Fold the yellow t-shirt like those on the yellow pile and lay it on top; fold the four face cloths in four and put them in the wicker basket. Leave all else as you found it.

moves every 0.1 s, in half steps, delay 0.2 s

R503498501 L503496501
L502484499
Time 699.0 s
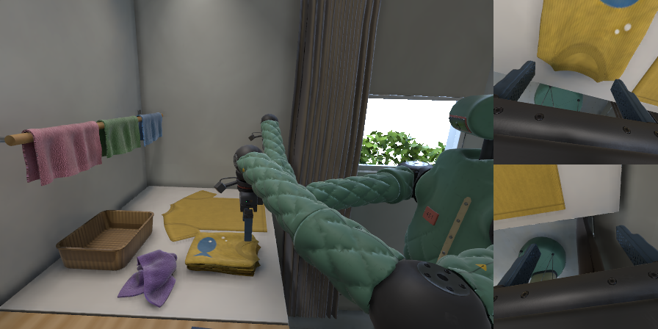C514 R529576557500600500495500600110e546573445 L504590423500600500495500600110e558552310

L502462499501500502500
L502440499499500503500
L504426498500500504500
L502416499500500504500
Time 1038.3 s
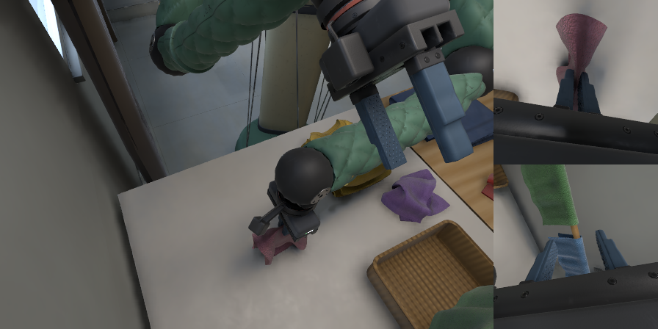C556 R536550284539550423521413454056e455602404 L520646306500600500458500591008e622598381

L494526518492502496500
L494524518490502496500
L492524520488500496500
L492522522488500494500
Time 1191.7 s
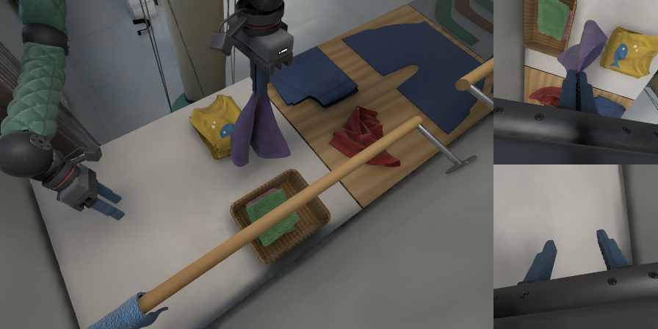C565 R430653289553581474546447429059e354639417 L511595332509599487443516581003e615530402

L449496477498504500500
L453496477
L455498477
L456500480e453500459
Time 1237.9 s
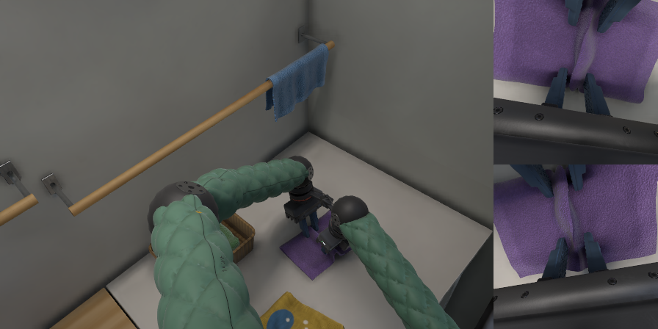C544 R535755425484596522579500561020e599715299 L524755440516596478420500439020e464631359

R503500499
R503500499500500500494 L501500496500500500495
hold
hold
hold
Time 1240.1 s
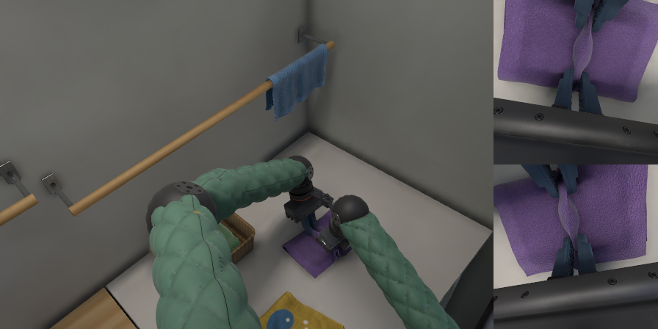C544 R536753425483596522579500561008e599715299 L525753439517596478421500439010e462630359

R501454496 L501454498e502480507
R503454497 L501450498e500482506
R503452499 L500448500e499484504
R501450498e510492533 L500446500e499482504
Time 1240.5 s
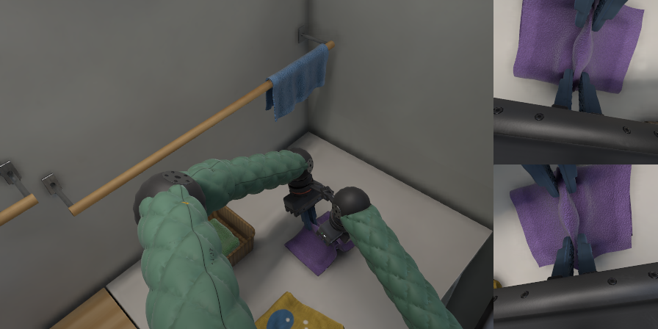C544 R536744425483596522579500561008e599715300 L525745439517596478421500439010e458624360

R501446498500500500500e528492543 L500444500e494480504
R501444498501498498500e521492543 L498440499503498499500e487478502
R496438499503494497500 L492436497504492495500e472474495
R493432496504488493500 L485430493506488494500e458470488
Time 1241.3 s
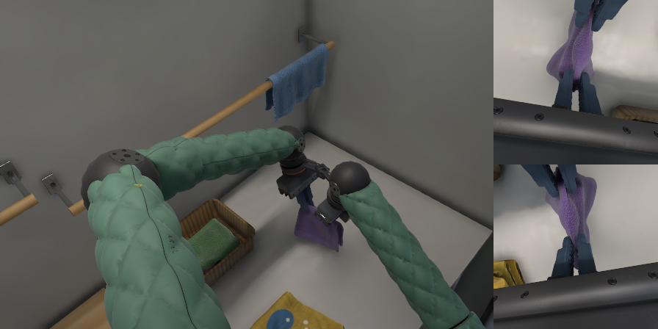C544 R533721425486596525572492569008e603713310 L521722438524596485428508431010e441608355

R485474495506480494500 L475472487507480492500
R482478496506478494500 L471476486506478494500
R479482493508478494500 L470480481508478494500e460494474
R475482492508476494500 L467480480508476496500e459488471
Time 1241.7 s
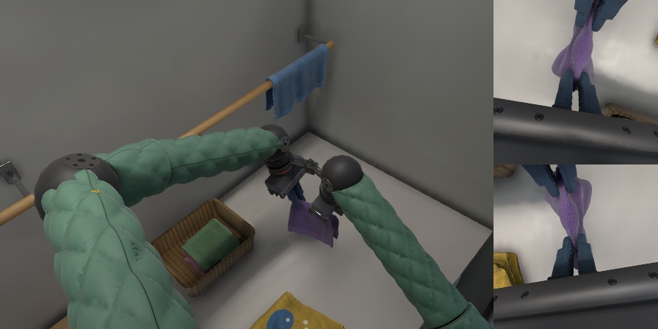C544 R529716424488595528563486576008e605712313 L516716436530595493437515424010e432604350

R474482489508474496500 L463480477508474496500e458490469
R470484488506474496500 L460482476508474496500e457494466
R468486489506474496500 L460484476508474496500e460492467
R466488488508472496500 L458486475508472496500e462490468
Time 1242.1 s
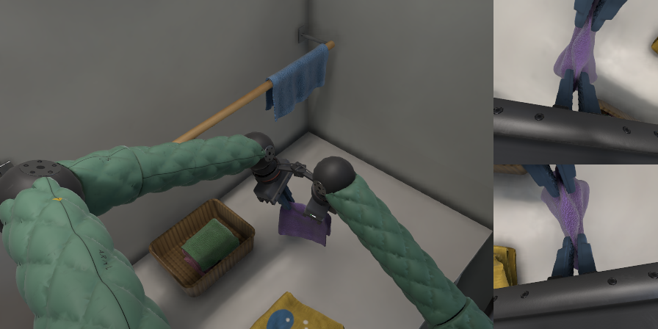C544 R524713423486594531549479585008e607711316 L508713431534594503451520415009e422600343

R466486488508470496500 L457486473508472496500
R464488488507472498500 L455488472507472498500
R461488489507472498500 L452486473507470498500
R458490488507470498500 L453490471507470498500e467486466
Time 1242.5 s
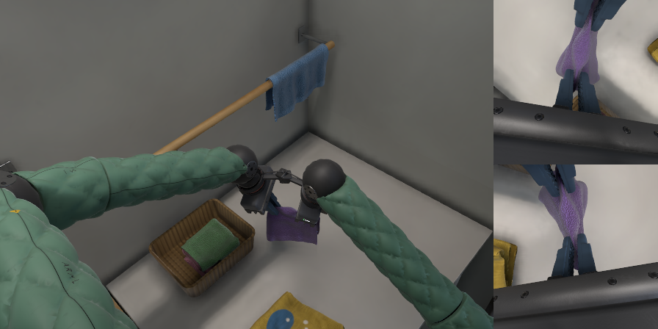C544 R515710421482593533529473592008e608709320 L498711426534593516471527408009e409594333

R457492490509470499500 L455492472508470501500
R458492492509470499500 L453492476508470501500
R458494494508470501500 L456494474506472500500
R457492496508472501500 L455494476506472500500
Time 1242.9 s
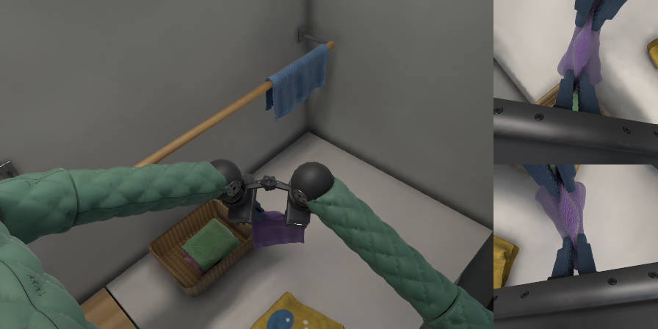C544 R505709419476591534509468594008e608707324 L488709421530591528491532406009e402590324

R457494496508472501500 L456494479508472501500e477506469
R456494498508472501500 L456496481510472501500
R454496499508470501500 L455496483510472501500
R451496502508470501500 L451496483508470501500
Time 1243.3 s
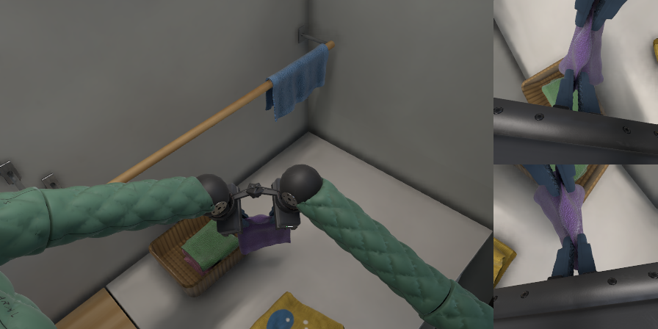C544 R497708418470589533493463593008e608706327 L479709417525589537507537407008e397590318

R447496505510470501500 L450496485508470503500
R446494505509470503500e471480530 L449496487508470503500
R445498507508472503500 L449498489508470503500
R442496510508472503500 L448496493509472503500e488518475
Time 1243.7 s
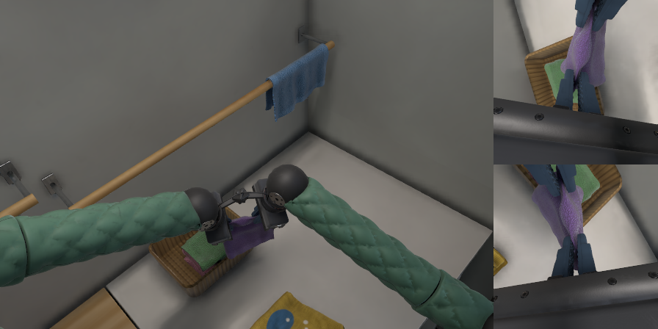C544 R485708419461587531473457586008e605702333 L467709414514587548527543414008e389595305

R440494514509472505500 L446496496509474505500e492518480
R442494514509474505500 L449496500507474504500e493520483
R446496515507476504500 L453498503505476504500e496520488
R449496519505478504500 L456498506505478504500e499516496
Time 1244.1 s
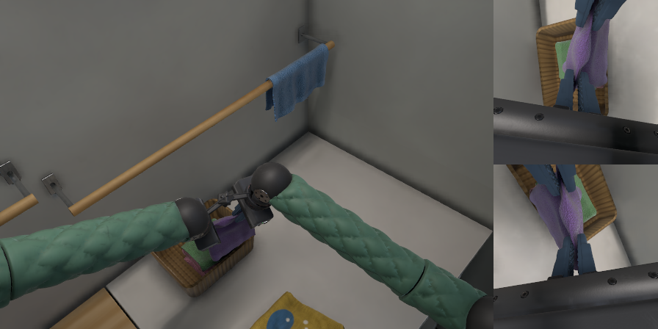C544 R472708421454584528459452577008e599697338 L456708413502584554542548423008e386599298

R452494522505482504500 L458494511507482504500e502512501
R456494523505484504500 L462496512505484504500
R461496523505486504500 L466498514505486504500
R464496526505488504500 L466498518505488504500
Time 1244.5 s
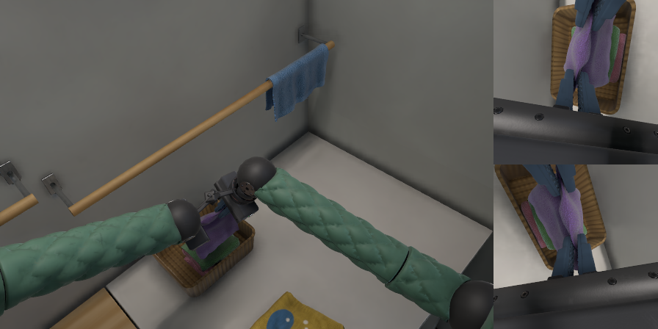C544 R463708425449583524451449570007e594693343 L448709415494582556549552430008e385600296

R464498526506490502500 L468500521503490503500
R465500528506492502500 L466500524503490503500
R467502529503492503500 L469502523503490503500
R468504527503492503500 L471504524503492503500
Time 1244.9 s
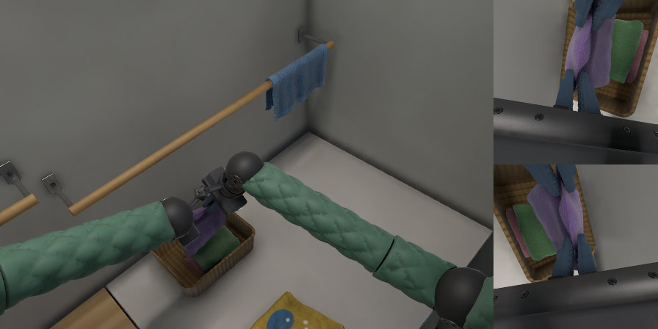C544 R453709432445581522446446564007e587687348 L439709420487581558554555436008e385602297

R469502528504494501500 L473506524504494501500
R473504524504496501500 L473506523502496501500e514506526
R475502525503496503500 L476504521501496503500
R480502523 L480500521503496503500
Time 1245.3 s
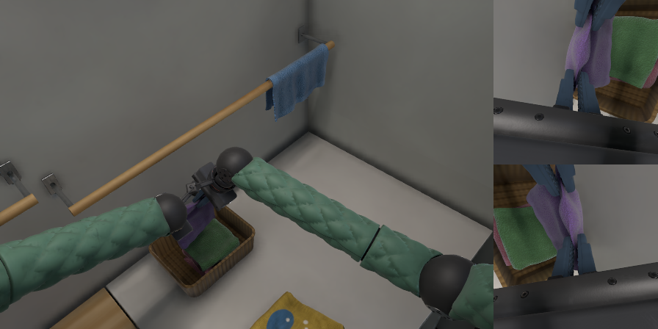C544 R447711437443580521444444562007e582683351 L434711425484580558556556439008e386603298

R491500514502498501500 L488502511
R497496503
hold
hold
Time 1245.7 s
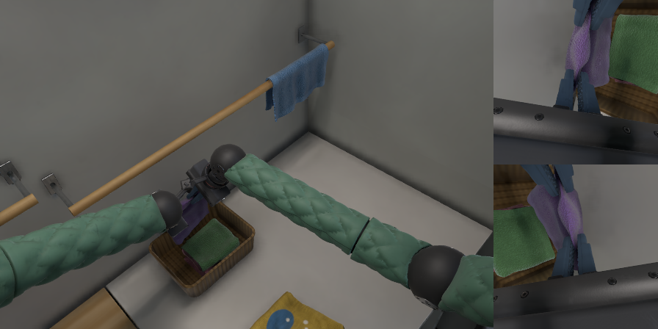C544 R443712441442579521444443560007e577678353 L430712429482579559556557440008e387604300

hold
hold
R504496499 L504496499
hold
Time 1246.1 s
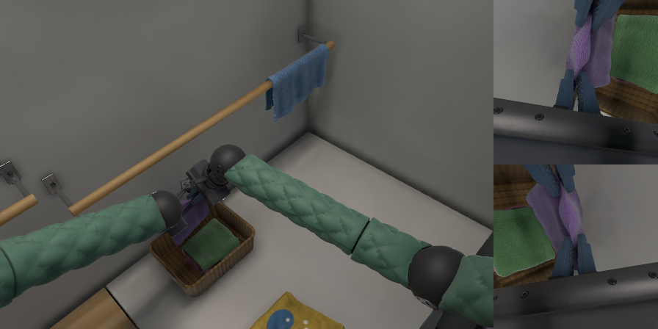C544 R443712441442579521444443560007e577678353 L430712429482579559556557440008e387604300

hold
hold
hold
hold
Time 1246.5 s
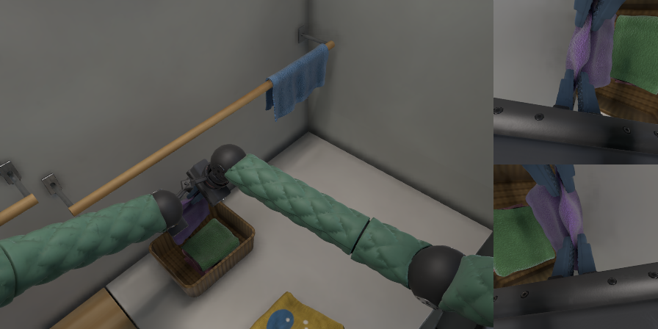C544 R443712441442579521444443560007e577678353 L430712429482579559556557440008e387604300

R504496499
L503496499500498500500
hold
hold
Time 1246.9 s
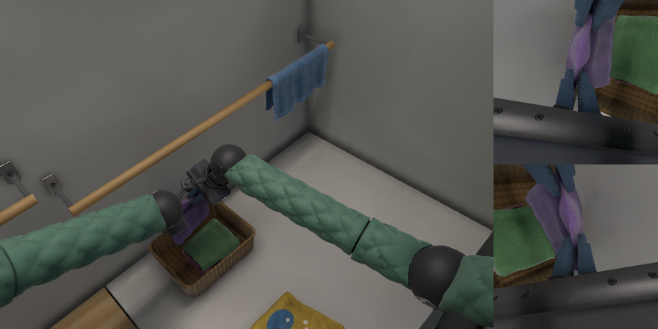C544 R443712441442579521444443560007e577678353 L430712429482579559556557440008e387604300

hold
hold
hold
hold
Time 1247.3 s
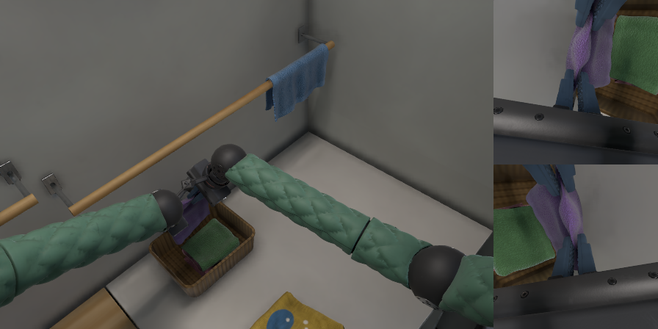C544 R443712441442579521444443560007e577678353 L430712429482579559556557440008e387604300

R497496503 L497498503
R490500509502500501500 L490500509502500501500
R487502514 L487502513
R489504513504498501500 L489504513501500503500
R494504511 L492506510
R497506508 L496508507
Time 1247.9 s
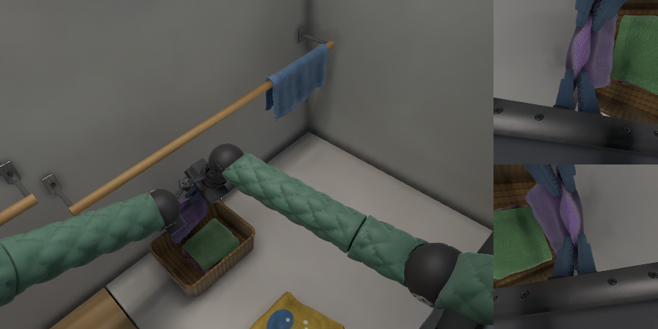C544 R441713443442579521444443560007e574676354 L428713431482579559556558441008e388604301

R501510503 L500510500502498501500
R506512496 L504512493
R511518487500500500500 L511518487
R513518486 L513520486498500499500
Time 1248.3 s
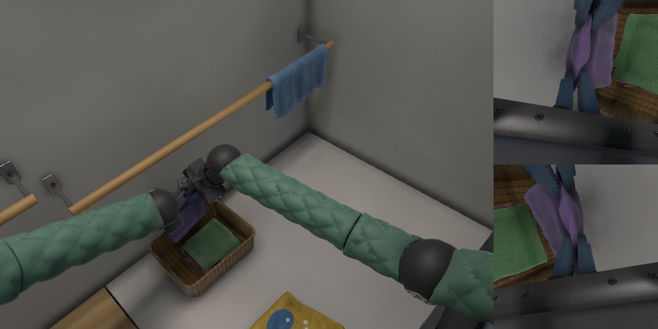C544 R440715445442578522444442559007e573674354 L427715433481578560556558441008e389606302

R516520484498500499500 L516522484499500497500
R518520485499500497500 L516520484499498497500e511512517
R519520481499500497500 L517520481499498497500
R519518481499498497500 L519516481497500497500
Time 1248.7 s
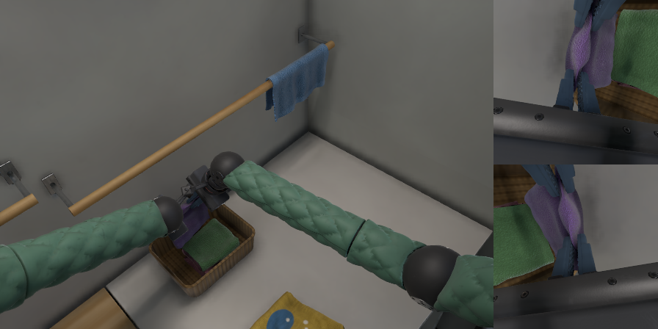C544 R441719443442578521444442560007e575677352 L429720431482579559556558440008e389608302

R519514481497498497500 L518516479497500497500
R520514479498498495500 L520516477497500497500
R520514477498500495500 L520516477495498496500
R522516478495500496500 L520514479495498496500
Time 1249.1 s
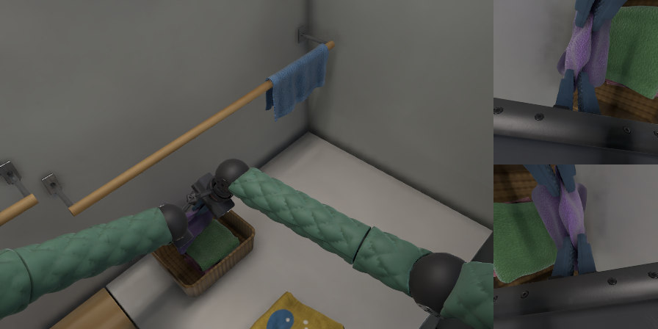C544 R445724439444580519443445561007e578682350 L432725427484580557557555439008e389610302

R522514480495500496500 L520514479495500496500
R521514482495498496500 L520514479497500497500
R520514479496498494500 L520514479495500496500
R520512479 L520514479495500496500
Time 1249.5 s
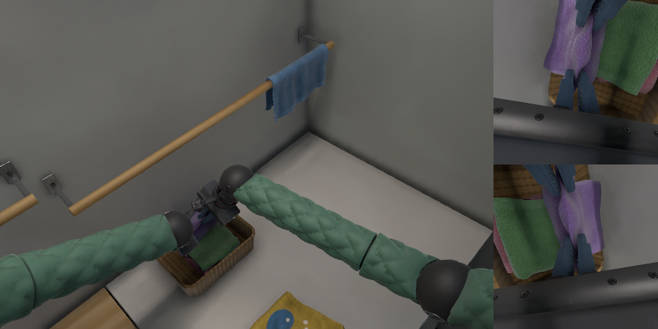C544 R449728435446582517441448562007e582685348 L436729423486583555559551438008e390612302

R520510479498500495500 L520512479495500496500
R521512482496500494500 L520512479495500496500
R519510481496500494500 L517510481496498494500
R518512483495500496500 L517510481496498494500
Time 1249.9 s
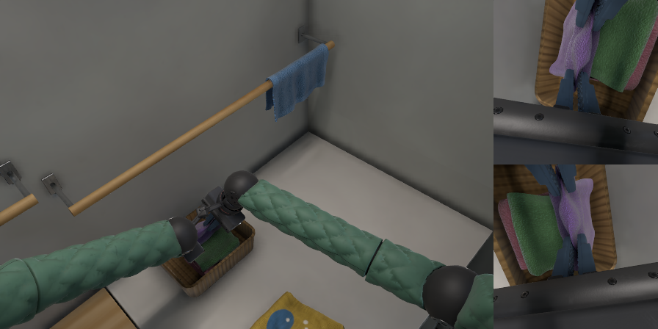C544 R452731431448584515440451563007e584687347 L439732419488584552560548436008e390613302

R517510482495500496500 L517510482495500496500e509502516
R518510485494500494500 L517510482495500496500
R516508484494498494500 L516508484495500496500
R513506486495498496500 L513506486495500496500
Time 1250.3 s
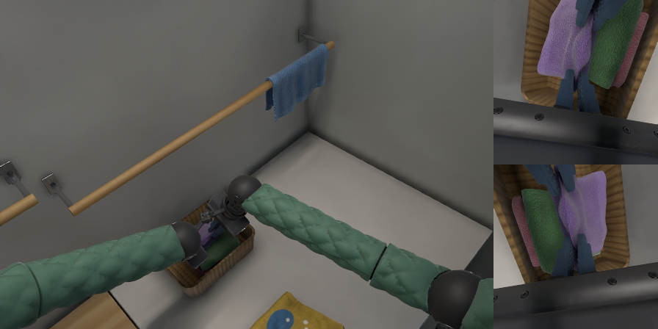C544 R456735428451586512439456565007e586689345 L443735415491587549562544435008e390614302

R513504487495500496500 L513504487495500496500
R512502489 L512504489497500497500
R509500492499500497500 L510502491497500497500
hold
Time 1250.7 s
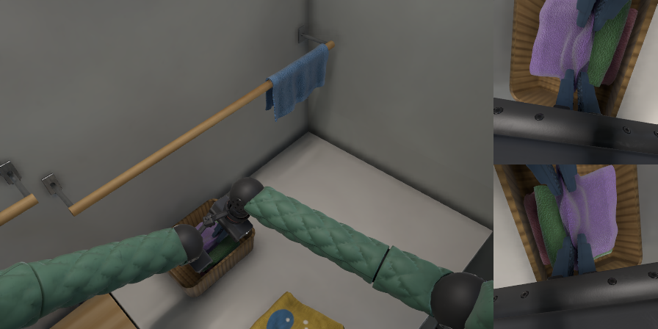C544 R458736425453588509437460567007e587690345 L445737413493588547563540434008e390614302

hold
hold
R503496499
L503498497501500503500
R506500496502500501500 L504500495503500503500
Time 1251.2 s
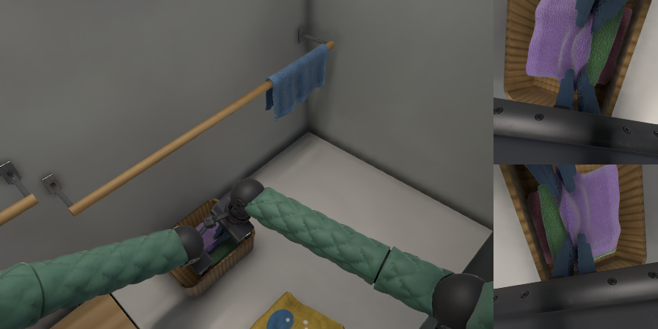C544 R459737425454588509437460567007e588690345 L446737413494589546564539433008e390614302

R506504494503500503500 L506502494503500503500
R509506492505500504500 L507504492505500504500
R509504492505500504500 L509504492505500504500
R509504492505500504500 L507506492504500506500
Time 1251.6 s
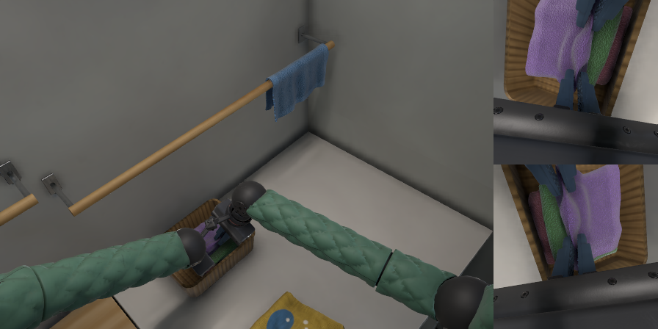C544 R459738424452587511438458566007e589692343 L446738412492587548562542434008e390616302

R506500496503500503500 L504502495
L504500495
R503498499
hold
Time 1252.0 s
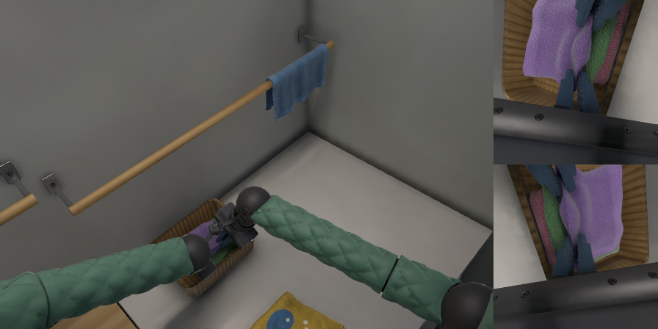C544 R460739423450586513439455565007e591693342 L447739411490586550561545435008e391618301

hold
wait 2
R500494500500500500510 L500496500502500501506
R499494504500500500523 L497494501502500501522
R496490507 L494492504
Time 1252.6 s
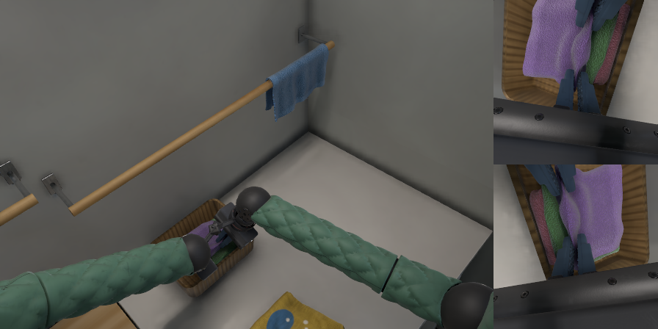C544 R460739423450586513439455565007e591693342 L447739411490586550561545435008e391618301

R493490508 L493490508
R494490504 L496492507
R500492500 L500492500
R508486496 L504486493
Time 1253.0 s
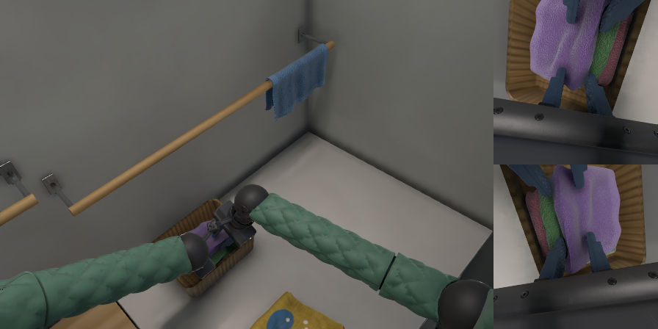C544 R459738425450586513439455565030e589692343 L445738413490586551561545435030e390617301

R513476494e491496501 L508476488
R516468491 L510468484
R517464489 L510464482e496480501
R520460490 L511460480e496480501
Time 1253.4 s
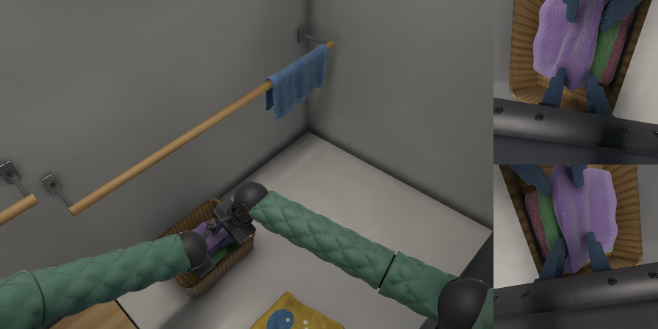C544 R460735424450586513439455565030e591693342 L446736412490586551561545435030e389615300

R518458489 L511460480
R520460490 L510460482
R518462489 L510462482
R516468491 L510468484
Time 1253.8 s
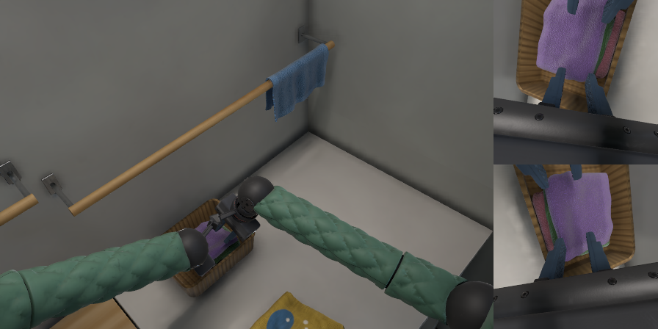C544 R463729423450586513439455565030e594694342 L447729408490586551561545435030e387612298

R511472491 L509474486
R508482494 L505482491
hold
hold
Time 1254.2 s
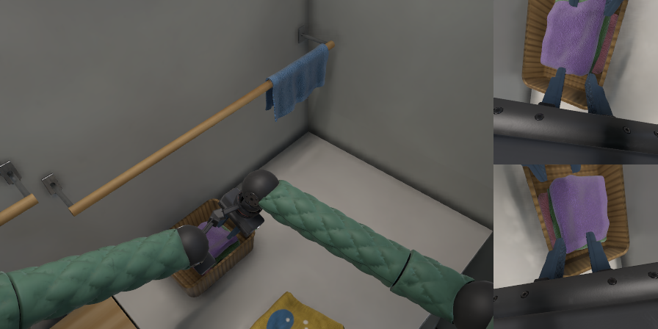C544 R466722421450586513439455565030e597694343 L449722405490586551561545435030e385609294

hold
R503496499
Re471502486
Re453510465
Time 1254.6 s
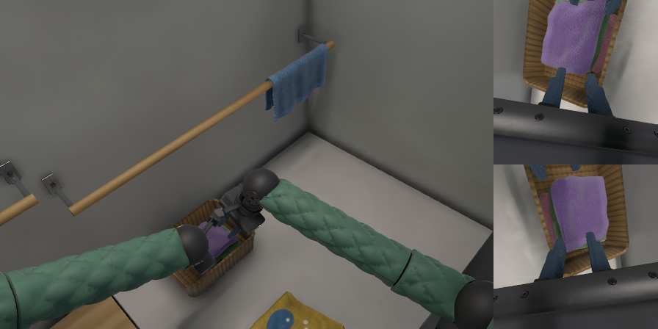C544 R466722421450586513439455565030e597694343 L449722405490586551561545435030e385609294

Re441514455
Re445508458
hold
Re477494494 L503496499
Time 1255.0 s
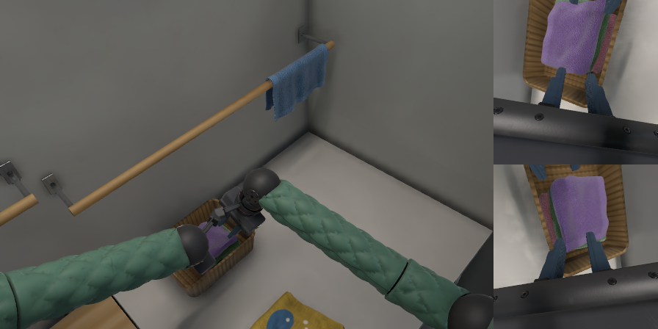C544 R466722421450586512439455565030e589698334 L449722405490586551561545435030e385609294

hold
hold
hold
hold
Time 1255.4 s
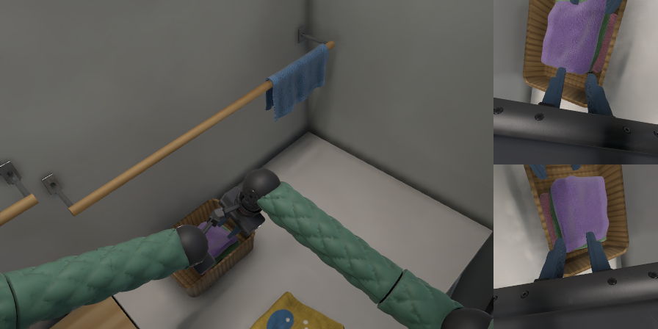C544 R466722421450586513439455565030e588698332 L449722405490586551561545435030e385609294

R512484502502500501500 L511486499499500502500
R523474506504502499500 L520474505499498504503
R532466511504502499500 L529466508
R534466512504502499503 L533466509501498504504
